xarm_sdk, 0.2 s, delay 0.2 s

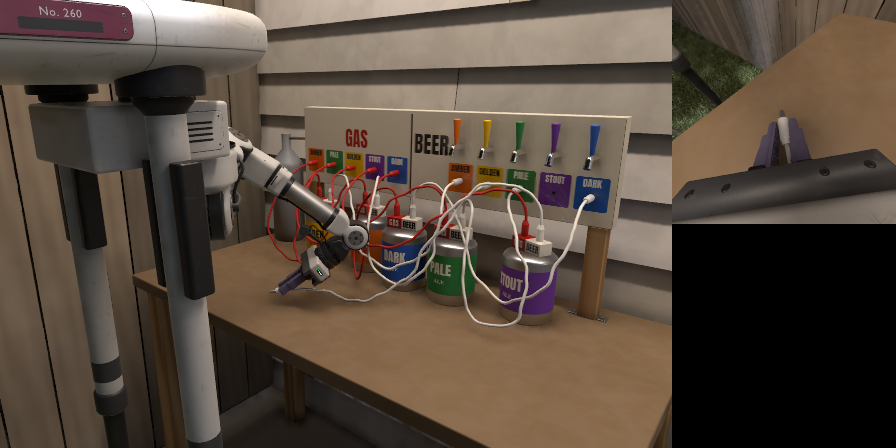R 578 183 43, -57 57 -59, 65 75 10, 14. Base. Camera -215 -724 539, 71 65 -27, 67 -74 -1
arm.set_servo_cartesian([578.0, 182.6, 43.2, 170.2, -52.9, 147.0])
arm.set_gripper_position(110)
base.move(0.0, 0.0, 0.0)

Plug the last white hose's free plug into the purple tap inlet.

arm.set_servo_cartesian([585.3, 156.8, 64.4, 172.5, -26.4, 164.1])
arm.set_gripper_position(2)
